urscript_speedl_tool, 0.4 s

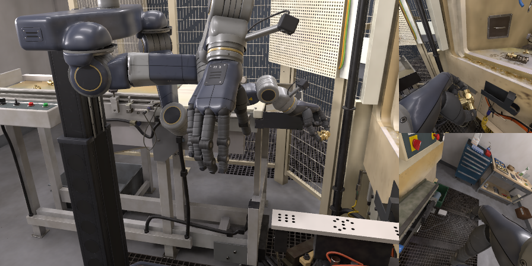R 48 243 523, 18 98 6, -46 14 -88, 96, tips 15 -12 123, 21 106 124, 4 106 125, -13 107 122, -28 104 102. L 378 443 1028, 45 82 -35, -71 9 -70, 32, tips 17 -13 124, 17 -76 125, 6 -46 62, -10 -43 56, -22 -42 51. Camera 1480, -1 39 92, 100 3 0

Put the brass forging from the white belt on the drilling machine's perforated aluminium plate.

speedl(in_tool([-0.030, 0.082, -0.016, -0.04, 0.02, 0.19]), a=5) # right
rq_move(0) # right
set_thumb([0.000, 0.000, 0.000]) # right
set_index([0.000, 0.000, 0.000]) # right
set_middle([0.000, 0.000, 0.000]) # right
set_ring([0.000, 0.000, 0.000]) # right
set_little([0.000, 0.000, 0.000]) # right
speedl(in_tool([0.113, 0.181, 0.114, -0.37, 0.04, 0.50]), a=5) # left
rq_move(208) # left
set_thumb([0.000, 0.000, 0.000]) # left
set_index([0.000, 0.000, 0.000]) # left
set_middle([0.000, 0.000, 0.000]) # left
set_ring([0.000, 0.000, 0.000]) # left
set_little([0.000, 0.000, 0.000]) # left
